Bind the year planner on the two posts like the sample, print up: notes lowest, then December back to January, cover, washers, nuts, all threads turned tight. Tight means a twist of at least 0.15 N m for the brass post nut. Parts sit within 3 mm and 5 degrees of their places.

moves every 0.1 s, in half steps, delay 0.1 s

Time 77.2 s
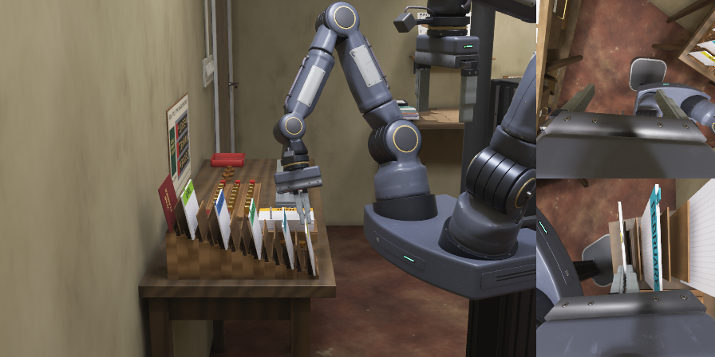C515 R520633629516592465402518502003e543517685 L572550524500600500463500593110e639511559

R493446533484504501500
R489420557472506500500
R486408571460506501500
R485404580454510500500
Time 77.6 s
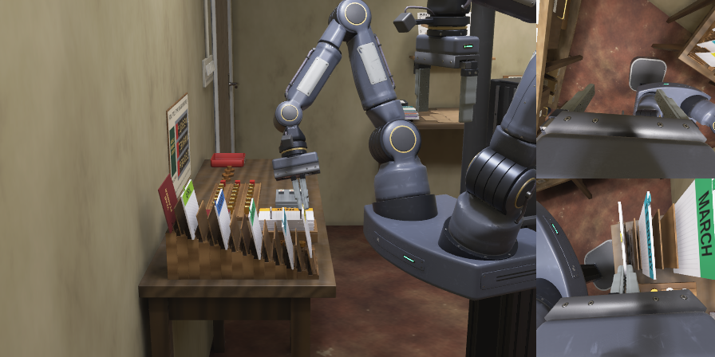C515 R519623635515588455402518503003e554514693 L572550524500600500463500593110e639511559

R486414575455514496500
R494446567463520487500
R499482558468526477500
R504508550473532468500
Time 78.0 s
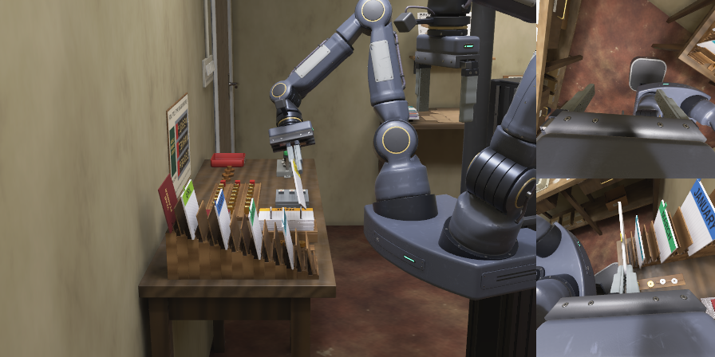C515 R516605652511569428403523507003e567512696 L572550524500600500463500593110e639511559

R506520548477534464500
R508526545479534462500
R506526548479536462500
R506526548479536464500
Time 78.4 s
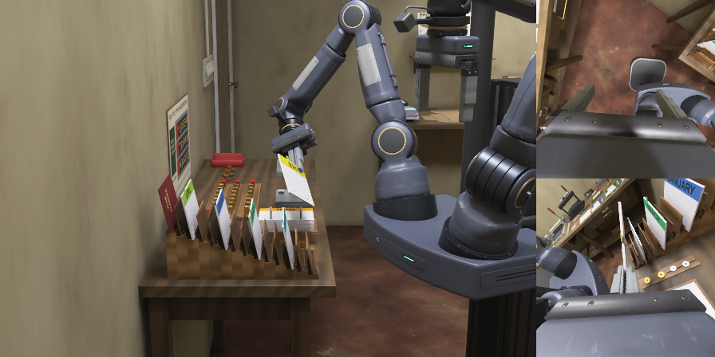C515 R517609662507552415416549523003e557515698 L572550524500600500463500593110e639511559

R506526548479534464500
R506526546479534464500
R504526548479536462500
R504526548479536464500
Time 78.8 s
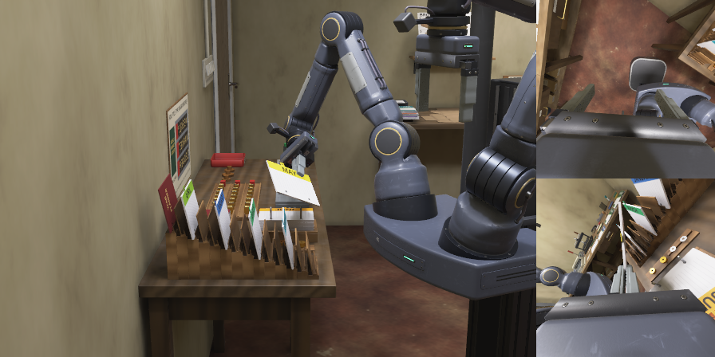C515 R517614672495537407441574533003e546522705 L572550524500600500463500593110e639511559

R504526548479534464500
R504526550477534464500
R504526548479534464500
R502528546481534465500
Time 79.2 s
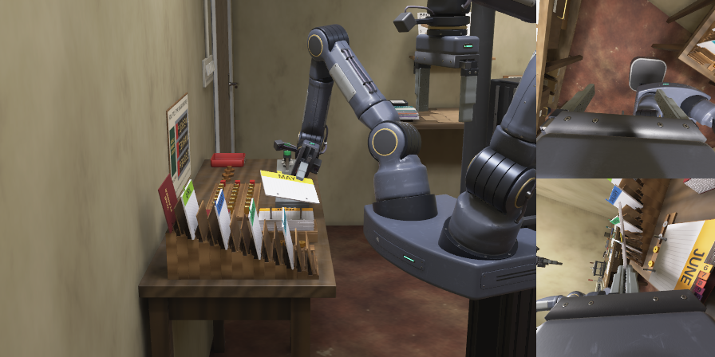C515 R518620683479525406472591531003e538532713 L572550524500600500463500593110e639511559

R501526540483530469500e476544530
R502526528486520481500
R503526514493510491500
R502516504
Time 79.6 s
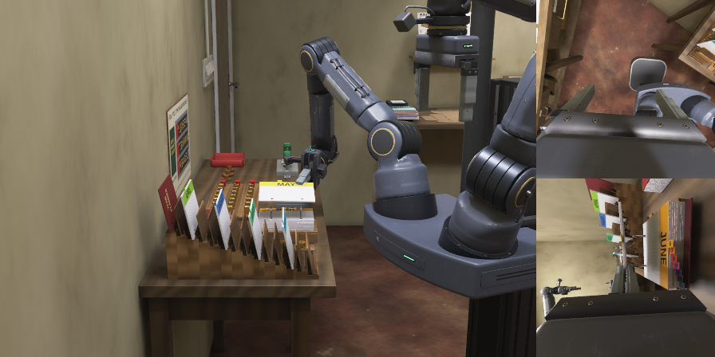C515 R518626691464520409498598522003e533541720 L572550524500600500463500593110e639511559

hold
hold
R502498498500500500500
hold
R500502500
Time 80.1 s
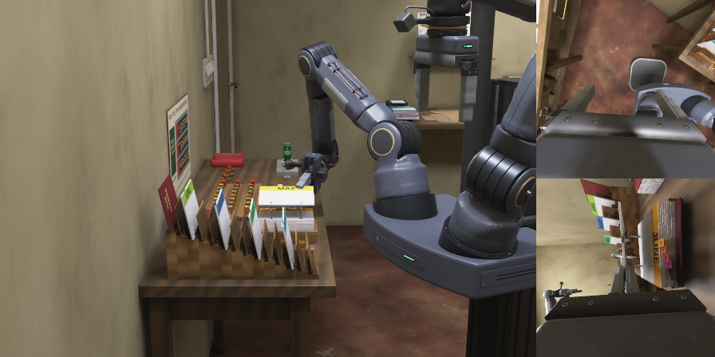C515 R518628692463520409501598521003e533543721 L572550524500600500463500593110e639511559

R500506500
R502512500
R502516498
R502518498
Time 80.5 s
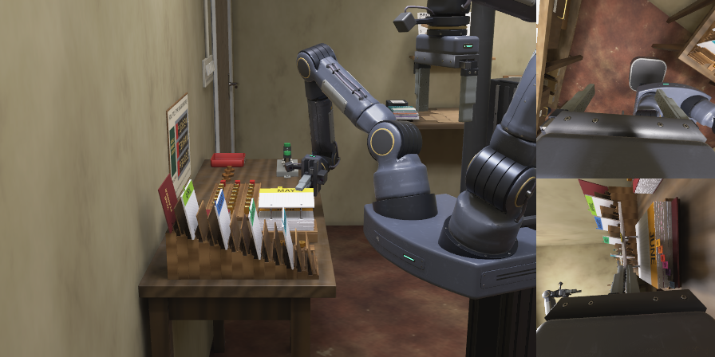C515 R518630692463519409500598520003e532545721 L572550524500600500463500593110e639511559

R502520500
R502510500
hold
hold
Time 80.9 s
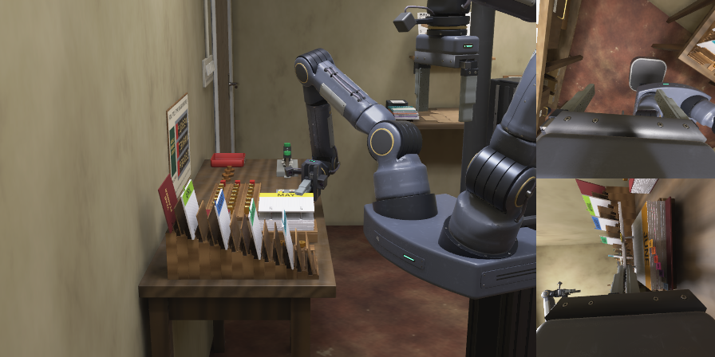C515 R518633692463518409500598520003e530548723 L572550524500600500463500593110e639511559

hold
R502518500
R502532500502500498510
R502524500
hold
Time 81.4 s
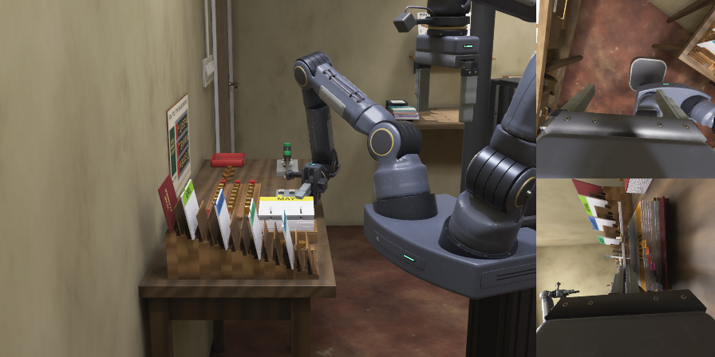C515 R518637692463519409501598520003e529551724 L572550524500600500463500593110e639511559

hold
hold
hold
R500498504
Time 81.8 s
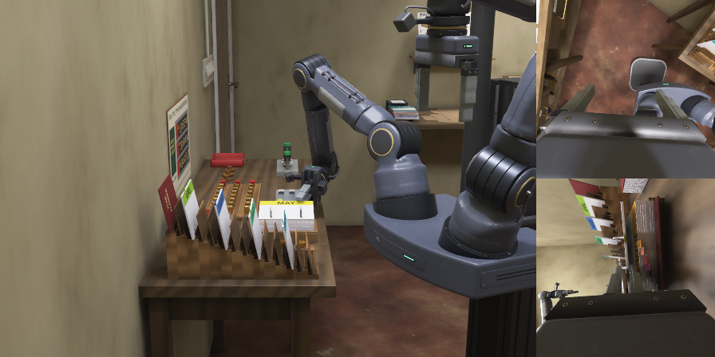C515 R518638692463519409501598520013e529552725 L572550524500600500463500593110e639511559

R502492528
R502488552
R501484560502498502500
R496480552504496504500
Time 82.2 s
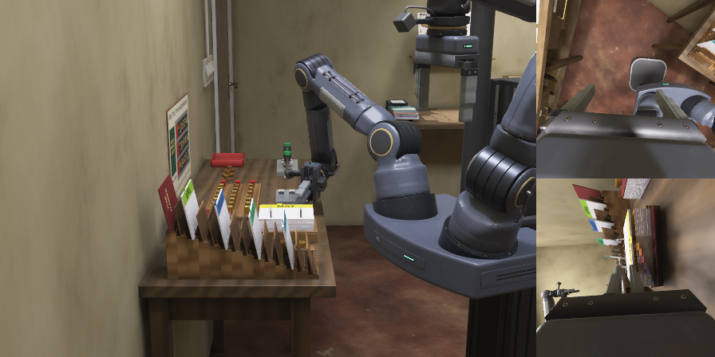C515 R518636699464520409501598521013e530552726 L572550524500600500463500593110e639511559

R481472518509488509500
R462464479515478517500
R445456446522466522500
R438454429526462524500
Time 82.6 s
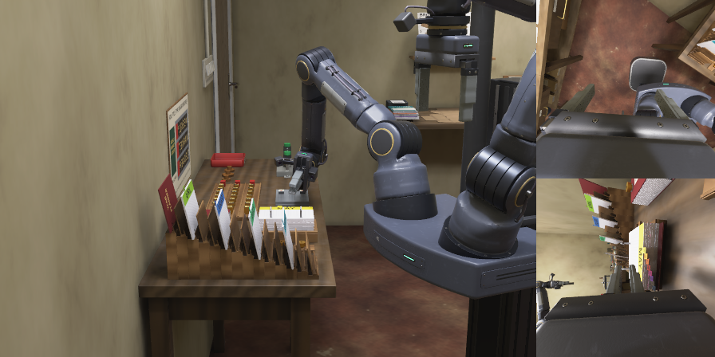C515 R512630701473525407489595529013e531547723 L572550524500600500463500593110e639511559

R435452423528462526500
R435452423528462526500e508442431
R435454425526460528500
R433454425526460528500
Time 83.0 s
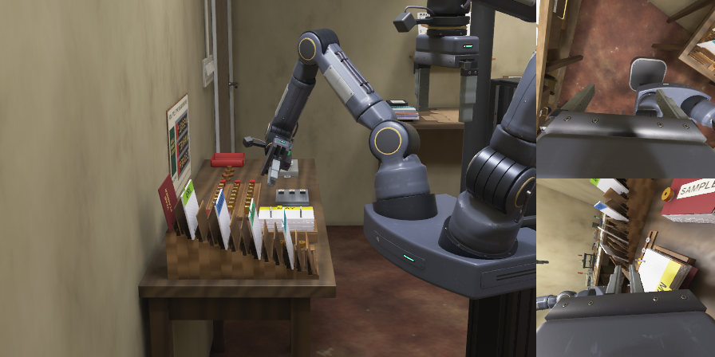C515 R498620684494541409462583540013e532533708 L572550524500600500463500593110e639511559

R432456427528460528500
R434460429528460526500
R432462427526460526500
R432462429526462528500
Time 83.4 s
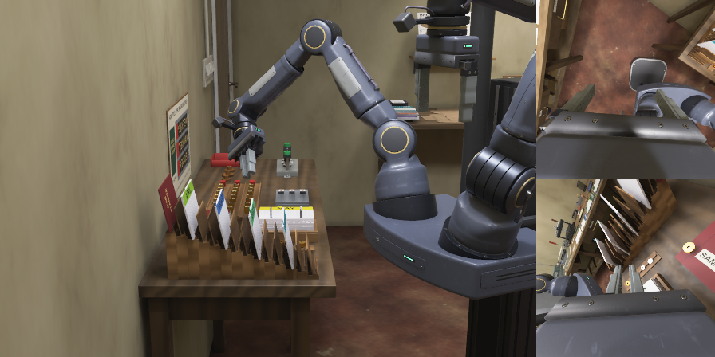C515 R483611669511559420435565539013e534526698 L572550524500600500463500593110e639511559

R430462430526462528500
R430462430528460528500
R430464430528460528500
R430464432526462526500
